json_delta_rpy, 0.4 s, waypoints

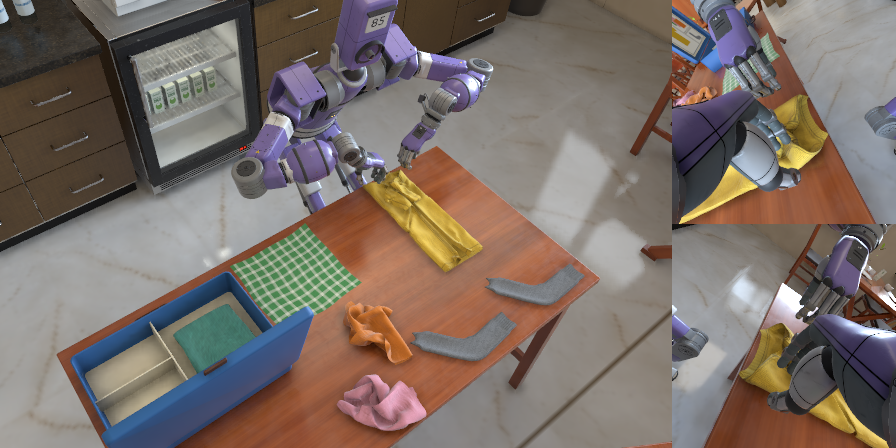R 345 -94 80, 0 0 -100, 10 100 0, 34, tips 15 23 125, 21 71 125, 4 71 126, -13 72 122. L 356 74 81, 0 0 -100, -9 100 0, 34, tips 15 -22 125, 21 -71 125, 4 -71 125, -13 -72 122. Base. Camera 1343 -1045 1486, -49 41 -77, 61 79 3

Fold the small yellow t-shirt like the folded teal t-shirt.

{"right": {"position": {"x": -8.4, "y": 13.2, "z": -60.8}, "rotation": {"roll": 4.3, "pitch": -0.6, "yaw": 0.1}, "grip": 0.32, "thumb": {"thumb_x": 0.0, "thumb_y": 1.1, "thumb_z": 0.0}, "index": {"index_x": 0.0, "index_y": -2.0, "index_z": 0.0}, "middle": {"middle_x": 0.0, "middle_y": -2.0, "middle_z": 0.0}, "ring": {"ring_x": 0.0, "ring_y": -2.0, "ring_z": 0.0}}, "left": {"position": {"x": -6.4, "y": -13.4, "z": -60.8}, "rotation": {"roll": -4.6, "pitch": -0.3, "yaw": -0.1}, "grip": 0.31, "thumb": {"thumb_x": 0.0, "thumb_y": -2.2, "thumb_z": 0.0}, "index": {"index_x": 0.0, "index_y": 2.0, "index_z": 0.0}, "middle": {"middle_x": 0.0, "middle_y": 2.2, "middle_z": 0.0}, "ring": {"ring_x": 0.0, "ring_y": 2.0, "ring_z": 0.0}}}
